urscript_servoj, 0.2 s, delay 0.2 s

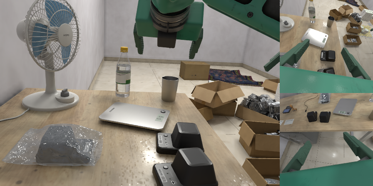R joints -4 -21 81 35 99 -130 135, 424 -20 953, -23 75 -62, 96 28 -2, 104. L joints 63 -54 28 138 87 -110 152, 283 372 1016, 80 -15 -57, -20 -98 -2, 104. Torso joints 320. Base. Camera -234 469 1085, 95 -8 -32, -6 -100 6
servoj([-0.0708, -0.3598, 1.4143, 0.6114, 1.7306, -2.2735, 2.3498]) # right
rq_move(0) # right
servoj([1.0943, -0.9435, 0.4888, 2.4171, 1.5187, -1.9144, 2.6514]) # left
rq_move(0) # left
set_torso([0.320])
set_base([0.000, 0.000, 0.0000])

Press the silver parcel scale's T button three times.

servoj([-0.0701, -0.3393, 1.4062, 0.6010, 1.7298, -2.2731, 2.3481]) # right
servoj([1.0780, -0.9358, 0.4894, 2.4132, 1.5076, -1.8991, 2.6560]) # left
set_base([0.009, 0.001, -0.0194])
